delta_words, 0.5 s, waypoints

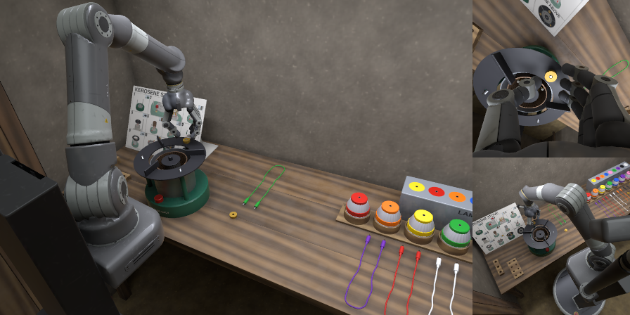R -255 719 1193, 2 100 0, 98 -2 18, 35, tips 0 -31 176, 30 27 178, 0 27 178, -30 28 178. Base. Camera 1764, -5 58 81, 100 8 0

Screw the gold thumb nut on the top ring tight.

R down 12 tipaway 0 close 25t500513500i500487500m500488500r500488500 B500500500
